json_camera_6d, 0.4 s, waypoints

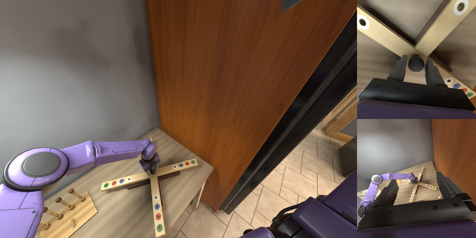R 171 -208 190, -61 16 78, 72 -31 62, 94. L -151 298 692, 0 78 63, 73 -43 53, 45. Base. Camera 1565, 0 -78 -63
{"right": {"position": [0.171, -0.208, 0.190], "rotation": [-0.341, -0.937, -0.072, 0.717, -0.309, 0.625], "gripper": 0.094}, "left": {"position": [-0.151, 0.298, 0.692], "rotation": [-0.680, -0.460, 0.571, 0.733, -0.431, 0.526], "gripper": 0.045}, "base": [0.000, 0.000, 0.000]}

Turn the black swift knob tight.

{"right": {"position": [0.171, -0.208, 0.190], "rotation": [-0.341, -0.937, -0.072, 0.717, -0.309, 0.625], "gripper": 0.094}, "left": {"position": [-0.151, 0.298, 0.692], "rotation": [-0.813, -0.363, 0.454, 0.582, -0.514, 0.631], "gripper": 0.045}, "base": [0.000, 0.000, 0.000]}
